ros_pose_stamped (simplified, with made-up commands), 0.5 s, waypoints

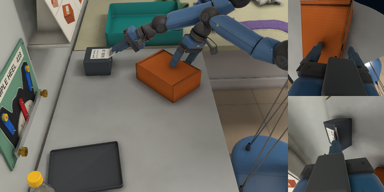R 817 -135 93, 86 11 -50, -50 -6 -87, 0. L 536 -77 76, 44 8 -89, -63 -68 -37, 86. Base. Camera 538 1001 826, 11 -75 -65, -99 -11 -3
right_pose: {position: {x: 0.8171, y: -0.1350, z: 0.0932}, orientation: {x: -0.649, y: 0.574, z: -0.330, w: 0.374}}
right_gripper: {position: 0.0002}
left_pose: {position: {x: 0.5357, y: -0.0773, z: 0.0759}, orientation: {x: -0.896, y: 0.379, z: -0.194, w: 0.127}}
left_gripper: {position: 0.0862}
base: {forward: 0.0000, left: 0.0000, turn_left: 0.000}

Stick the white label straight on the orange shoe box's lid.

right_pose: {position: {x: 0.8183, y: -0.1350, z: 0.1301}, orientation: {x: -0.649, y: 0.574, z: -0.331, w: 0.374}}
right_gripper: {position: 0.0000}
left_pose: {position: {x: 0.5360, y: -0.0773, z: 0.0739}, orientation: {x: -0.897, y: 0.378, z: -0.192, w: 0.123}}
left_gripper: {position: 0.0860}
